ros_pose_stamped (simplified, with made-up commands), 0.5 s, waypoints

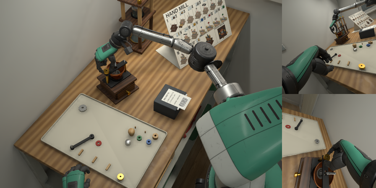R 648 -389 1017, 1 0 -100, 85 53 1, 11, tips 16 28 124, 16 64 125, 6 43 70, -9 40 63, -22 39 56. L 565 85 968, 1 -55 -83, -41 76 -51, 16, tips 15 -32 124, 21 -62 125, 4 -62 125, -13 -63 122, -28 -65 109. Base. Camera 256 473 2004, 16 -61 -78, -97 -25 -1
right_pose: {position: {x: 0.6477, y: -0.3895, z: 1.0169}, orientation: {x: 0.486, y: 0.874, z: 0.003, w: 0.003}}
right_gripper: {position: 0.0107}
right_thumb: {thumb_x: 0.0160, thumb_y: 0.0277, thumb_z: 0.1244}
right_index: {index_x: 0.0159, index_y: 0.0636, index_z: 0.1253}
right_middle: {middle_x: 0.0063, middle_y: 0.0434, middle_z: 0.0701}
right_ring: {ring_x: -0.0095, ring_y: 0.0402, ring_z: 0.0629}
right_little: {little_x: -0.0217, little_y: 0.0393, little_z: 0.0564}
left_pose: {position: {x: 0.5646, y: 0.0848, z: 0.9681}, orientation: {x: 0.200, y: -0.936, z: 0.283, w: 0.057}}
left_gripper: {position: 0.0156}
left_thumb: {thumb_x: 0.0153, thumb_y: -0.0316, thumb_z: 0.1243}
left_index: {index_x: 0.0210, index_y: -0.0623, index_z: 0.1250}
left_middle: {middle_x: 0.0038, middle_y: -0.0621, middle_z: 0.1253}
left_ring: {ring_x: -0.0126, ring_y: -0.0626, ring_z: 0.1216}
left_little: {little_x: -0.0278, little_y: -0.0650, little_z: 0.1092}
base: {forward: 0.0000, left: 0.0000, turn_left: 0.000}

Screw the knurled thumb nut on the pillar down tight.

right_pose: {position: {x: 0.6471, y: -0.3887, z: 1.0175}, orientation: {x: 0.486, y: 0.874, z: 0.003, w: 0.003}}
right_gripper: {position: 0.0113}
right_thumb: {thumb_x: 0.0002, thumb_y: 0.0287, thumb_z: 0.1244}
right_index: {index_x: 0.0304, index_y: 0.0626, index_z: 0.1253}
right_middle: {middle_x: 0.0063, middle_y: 0.0434, middle_z: 0.0696}
right_ring: {ring_x: -0.0095, ring_y: 0.0400, ring_z: 0.0621}
right_little: {little_x: -0.0215, little_y: 0.0393, little_z: 0.0565}
left_pose: {position: {x: 0.5645, y: 0.0851, z: 0.9682}, orientation: {x: 0.200, y: -0.936, z: 0.283, w: 0.057}}
left_gripper: {position: 0.0157}
left_thumb: {thumb_x: 0.0154, thumb_y: -0.0314, thumb_z: 0.1243}
left_index: {index_x: 0.0210, index_y: -0.0624, index_z: 0.1248}
left_middle: {middle_x: 0.0039, middle_y: -0.0626, middle_z: 0.1250}
left_ring: {ring_x: -0.0126, ring_y: -0.0631, ring_z: 0.1217}
left_little: {little_x: -0.0278, little_y: -0.0642, little_z: 0.1092}
base: {forward: -0.0001, left: -0.0001, turn_left: 0.000}
